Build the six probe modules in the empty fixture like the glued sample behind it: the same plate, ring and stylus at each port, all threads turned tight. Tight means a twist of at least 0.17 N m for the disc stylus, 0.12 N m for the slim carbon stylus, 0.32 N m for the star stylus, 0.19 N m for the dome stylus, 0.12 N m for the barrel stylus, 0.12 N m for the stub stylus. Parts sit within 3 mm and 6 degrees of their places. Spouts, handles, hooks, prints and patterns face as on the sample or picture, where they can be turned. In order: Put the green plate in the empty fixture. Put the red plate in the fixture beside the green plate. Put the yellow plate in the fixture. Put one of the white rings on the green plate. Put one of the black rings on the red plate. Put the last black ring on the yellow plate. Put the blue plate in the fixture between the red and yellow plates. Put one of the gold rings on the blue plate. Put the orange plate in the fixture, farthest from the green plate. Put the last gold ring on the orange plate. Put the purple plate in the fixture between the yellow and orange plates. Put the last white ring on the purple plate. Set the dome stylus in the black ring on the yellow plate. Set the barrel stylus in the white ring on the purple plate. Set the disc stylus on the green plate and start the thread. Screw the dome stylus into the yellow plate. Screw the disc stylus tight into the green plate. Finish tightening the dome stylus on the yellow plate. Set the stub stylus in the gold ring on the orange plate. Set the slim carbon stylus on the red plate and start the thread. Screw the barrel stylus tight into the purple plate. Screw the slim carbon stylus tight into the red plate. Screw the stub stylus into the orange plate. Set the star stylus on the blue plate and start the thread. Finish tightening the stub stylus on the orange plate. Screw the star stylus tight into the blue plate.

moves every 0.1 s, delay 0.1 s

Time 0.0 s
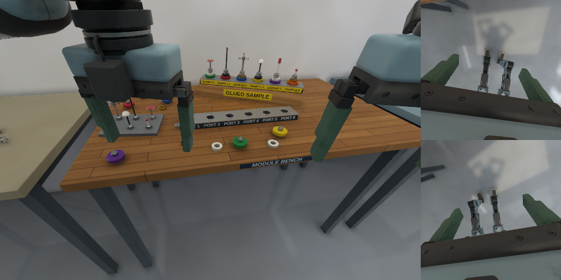C538 R546538286499600500598501482110e612505250 L475542301500600500598500482110e402508292 E511538

hold
R500498500e500504504 L500498500e501502502
R500492499e500509511 L500492500e503504506
R500485500e499509515 L500485500e504502508
R500479500501500500500e497504515 L500479500501500500500e505497507
R499475499e494499513 L500474499e506492505
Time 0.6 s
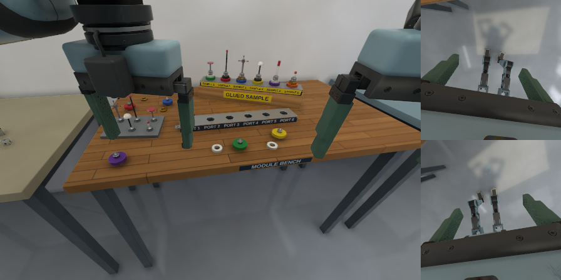C538 R546537287499600501598501482110e611511255 L475541302500600501598500482110e403513295 E511538

R499476499e494495510 L500476499e505490503
R500480500e495492506 L500480500e503488502
R500480500e496487503 L500479500500500500500e503487501
R500479500e497483500 L500478500e503486500
R500481500e498482498 L500481499e502486499
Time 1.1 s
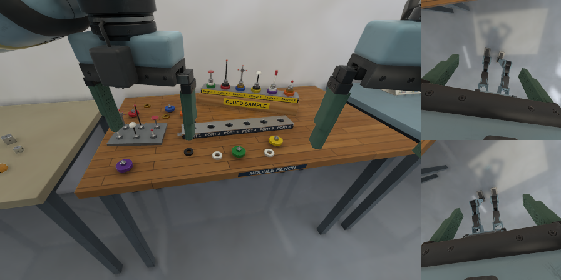C538 R547536290499600501598501482110e610519262 L476540305500600501598500482110e406518299 E511538

R500482499e499482497 L500483499e502487499
R500482499e499481497 L500482500e502487499
R500480500e498479496 L500480501e502485499
R500479501e498478495 L500479501e503484498
R500483501e498480495 L500483500e501485497
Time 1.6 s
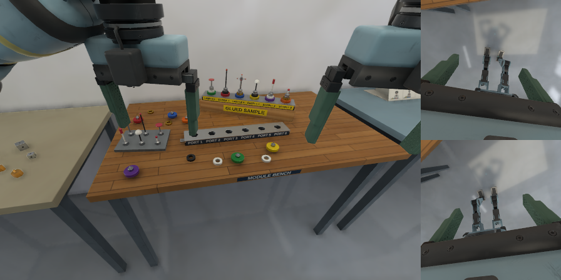C538 R548537295499600501598501482110e610521266 L477541310500600501598500482110e409523304 E511538

R500491501e500486495 L500491501e500488496
R501499502499500500500e500494498 L501499502499500500500e499495498
hold
hold
hold
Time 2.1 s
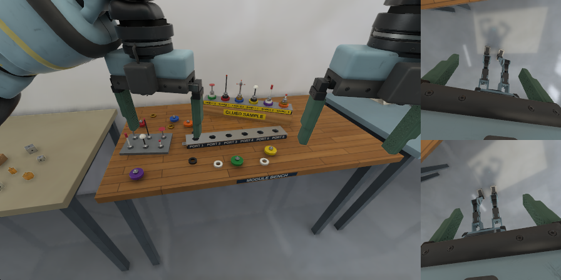C538 R549542299499600500598501482110e610523268 L478546315500600500598500482110e410526306 E511538

hold
hold
B505500501
R500500500 B513501504
B524501506
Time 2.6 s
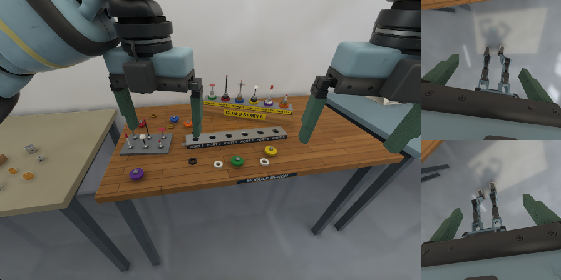C538 R549541299499600501598501482110e610523268 L478545315500600501598500482110e410525307 E511538

B534502509
B543502511
B550503513
B556503515
B561503516
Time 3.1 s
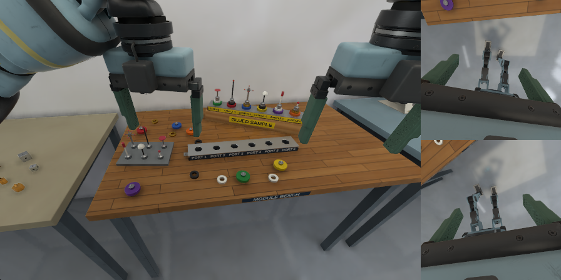C538 R549541299499600501598501482110e610523264 L478545314500600501598500482110e410525304 E511538

B565503517
B567504518
B567504518
B565504517
B561504516
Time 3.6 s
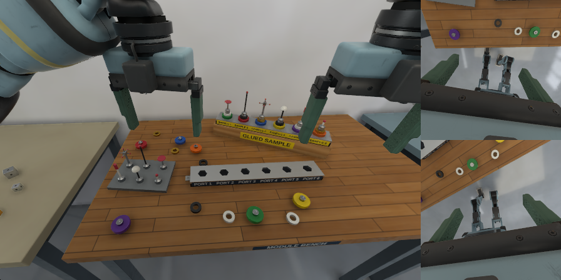C538 R549541299499600500598501482110e610522263 L478546314500600500598500482110e410525303 E511538

B558504515
B551503514
B545502512
B537502510
B527501507
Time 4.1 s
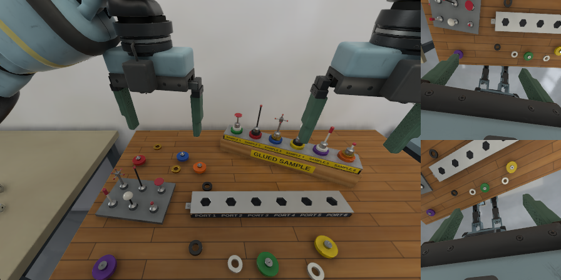C538 R549541299499600500598501482110e610522264 L478546314500600500598500482110e410525304 E511538

B517501505
hold
hold
hold
hold
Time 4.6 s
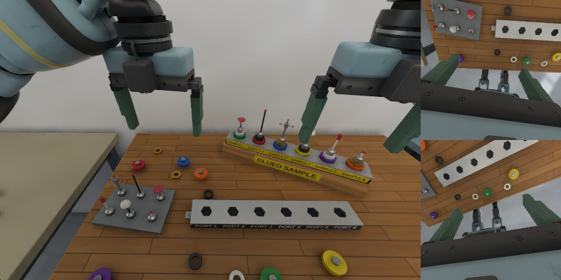C538 R549541299499600500598501482110e610523268 L478545314500600500598500482110e410525307 E511538

L500501502
hold
hold
hold
hold
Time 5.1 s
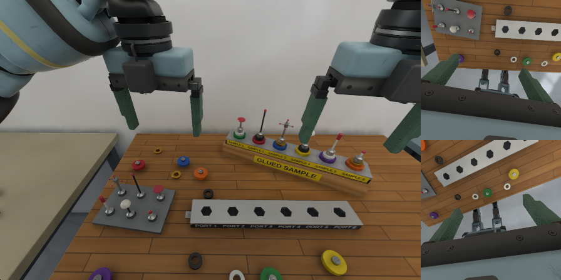C538 R549541299499600500598501482110e610523268 L478545314500600501598500482110e410525307 E511538

hold
E499501
E484506
E459515
E436524
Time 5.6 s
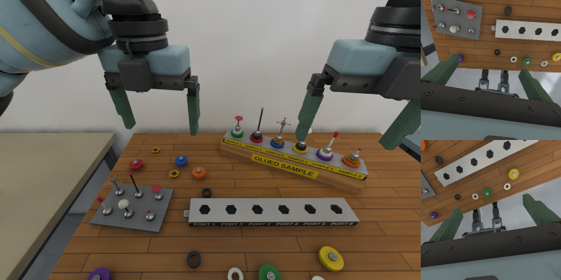C539 R546541301499600500599501486110e609522271 L475545314500600500599500485110e407525304 E509539

E430527
E446521
hold
hold
hold
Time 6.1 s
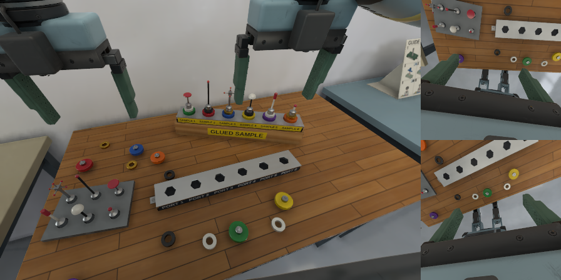C545 R524539313499600500599501514110e592520302 L452543305500600500599500514110e389523276 E492545

hold
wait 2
R499506498500500500460e504498498 L495505503500499500460e495499496
R499515496500500500460e508495495 L489511506500498500460e489496490
R497526492500500500460e512493492 L481520510500497500460e483495484
R496536488500500500460e511493492 L474528514500497500460e480495481
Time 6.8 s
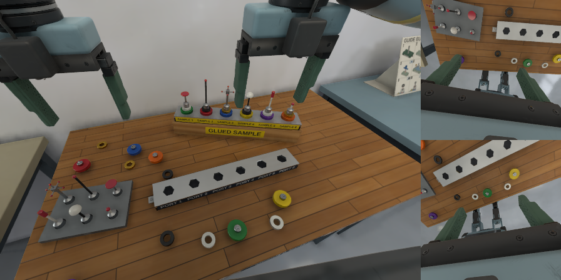C545 R523542312499600500599501515089e593519301 L449545306500600500599500516094e387522273 E492545

R496543487500500500469e509503497 L469533517500498500463e481498480
R495545487e506513502 L467534519500498499500e481506484
R495548486e503519506 L467535519500497499500
R495547486 L467534519
R496547485 L467535519500498500500e488518492
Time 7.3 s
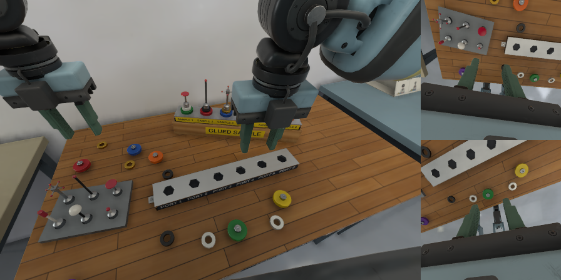C545 R521565305499600501599501515043e597522300 L432562315500600500598500521043e377524264 E492545

R495546485 L467534519501497500500
R495548486e494528508 L467536518501497501500
R495548486e493531508 L466537518500497501500
R496547486 L466535520500497500500
R496546486500500500500 L467534519
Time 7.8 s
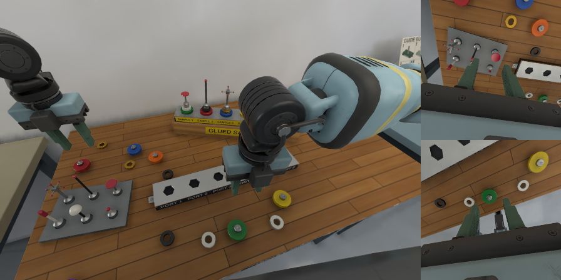C545 R518592297500600500599500515043e595536305 L413583325500600500597500526043e371534261 E492545

R496545486 L467536518500498500500
R496539488 L467535519501497500500
R497529491 L467535519501497500500
R498518495 L467535519501497500500
R499508498 L469533518
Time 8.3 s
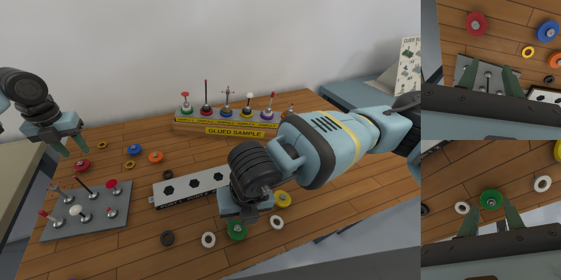C545 R516614290500600500599500514043e591550307 L395603335500600500595500530043e371544262 E492545

R500503499 L472530517500498500500
L479522513500497500500
R500500500 L487514508
L494506504501499501500
hold
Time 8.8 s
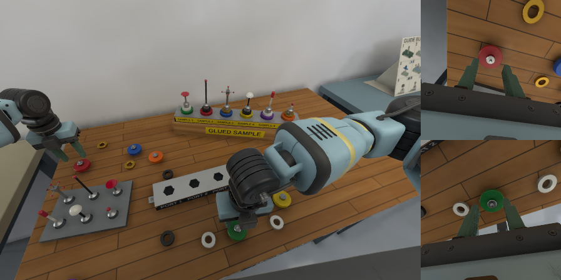C545 R516617290500600500599500514043e590551307 L381617343500600499594500534043e376551267 E492545

L501500500500499500500
hold
hold
R500504498
R501509496
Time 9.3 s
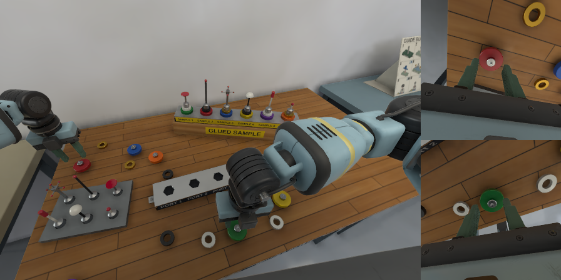C545 R515617290500600500599500514043e590551307 L381617343500600500594500535043e376551267 E492545

R502514496
R501517498e497507500
R501515499500500499500
R500510499
hold
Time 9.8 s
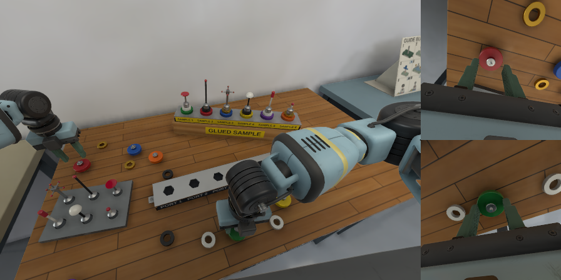C545 R516623288500600500599500514043e590555307 L381617343500600500594500535043e376551267 E492545

R500502500500500500460
R501502500500500500460
R501502500500500500462
hold
hold
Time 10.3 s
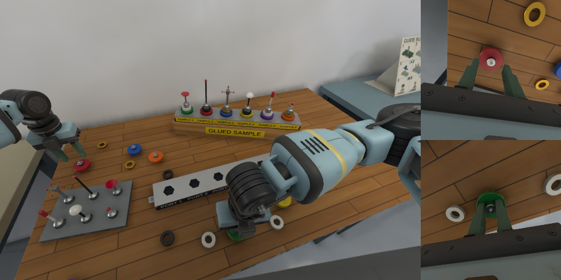C545 R516624288500600500599500514018e590555307 L381617343500600500594500535043e376551267 E492545

hold
R500501500
R500494500
R499484501
R490472505
R479467511
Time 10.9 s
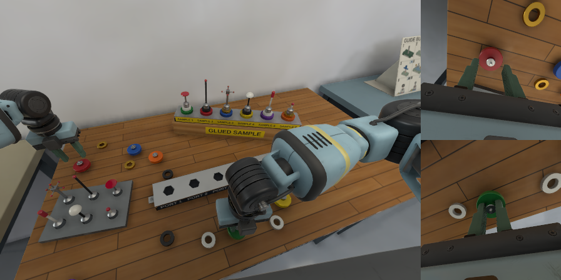C545 R515619288500600500599500514017e589553307 L381617343500600500594500535043e376551267 E492545

R466475518
R456487524
R452493526
R451494526e455495505
R451495525
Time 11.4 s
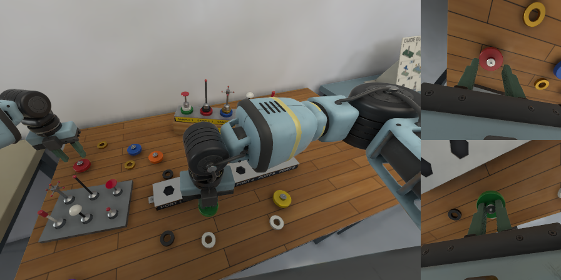C545 R494609300501600499599499514018e572548311 L381617343500600500594500535043e376551267 E492545

R451495526
R453496525
R457496523
R468497518
R480498511
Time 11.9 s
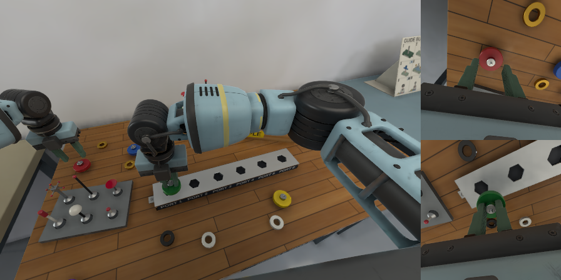C545 R468607313500600499599500515018e547547311 L381617343500600500594500535043e376551267 E492545

R491499506
hold
R500500501
R500500500
R500501500
R501508500
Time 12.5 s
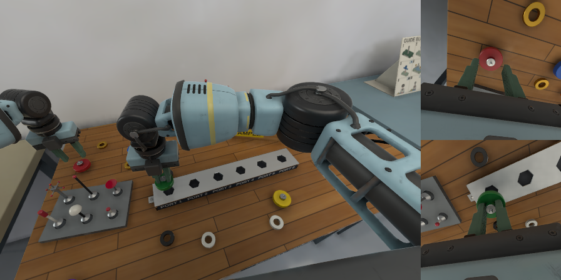C545 R465606315500600500599500515018e542547310 L381617343500600500594500535043e376551267 E492545

R501516501
R501521502 L500500500
R501522502
R501518500
R501512500500501500500
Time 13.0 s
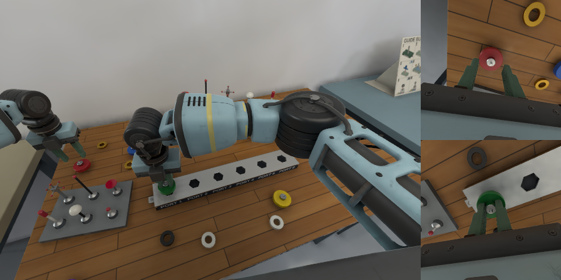C545 R465615316500600500599500514018e542551309 L381617343500600500594500535043e376551267 E492545

R500505500501509500500
R500505500501518500500
R500505500500522500500
R501502500500522500500
R501500499500524500500
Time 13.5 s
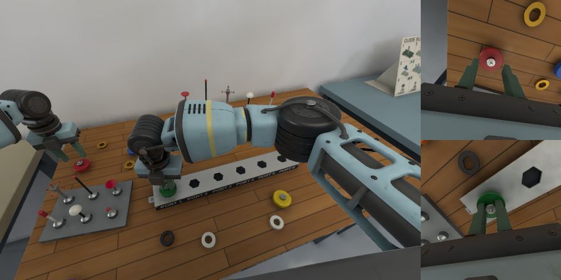C545 R465618316500600500600500493018e542553309 L381617343500600500594500535043e376551267 E492545

R500500500500525500500
R500500500500526499500
R501500501500525499500
R501500500501525500500
R501500500501525500500
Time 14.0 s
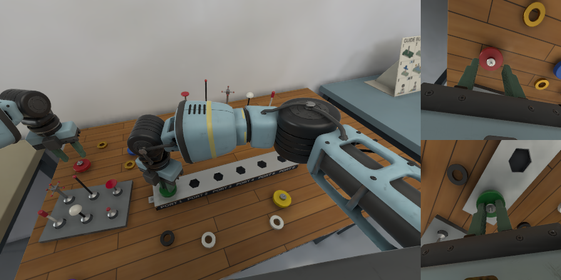C545 R465618315500600500589500454018e542554309 L381617343500600500594500535043e376551267 E492545

R501500500500525500500
R501500501500523499500
R501501501500512499500
R501503500500501499500
hold
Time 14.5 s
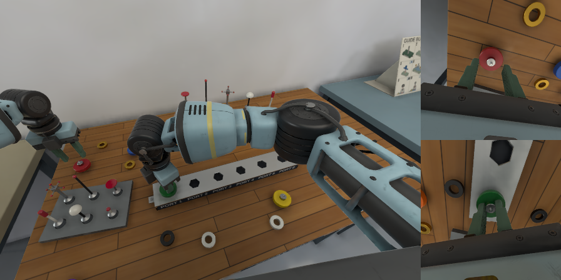C545 R465618315500600500567500426017e542555309 L381617343500600500594500535043e376551267 E492545

hold
R501500500500499500500
hold
R501500500500500499517
R501501500500500499500 L501504499
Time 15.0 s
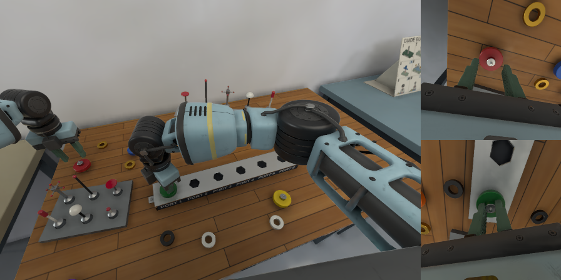C545 R465619315499600500568500427017e542555309 L381617343500600500594500535043e376551267 E492545

R500502501 L502509498
L501515498
R500501500 L501518499
R500495500 L501515500
R501486500500499500509 L500510500500500500460
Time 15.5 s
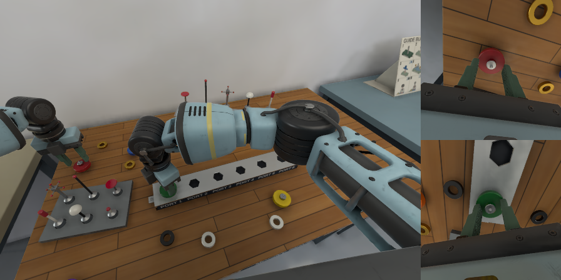C545 R465619315500600500568500426034e542555309 L381623342500600500594500535043e376554267 E492545

R509475500500498500500 L500504500500500500460
R520471499500497500500 L500501500500500500467
R534480498500497500500e535485507
R546495498500497500500e546492506
R551503498499497500500
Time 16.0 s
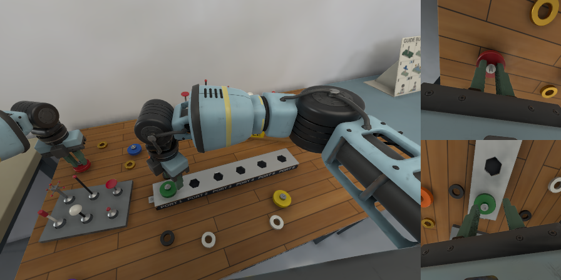C545 R474608315500600501570500429043e551548311 L381625342500600500594500535017e376555267 E492545

R552505497499497500500 L500499500
R552506497499497499500 L500493500
R552506497500497499500 L501483500e498489499
R552506497500497500500 L510472498
R552506497499497500500 L523467495
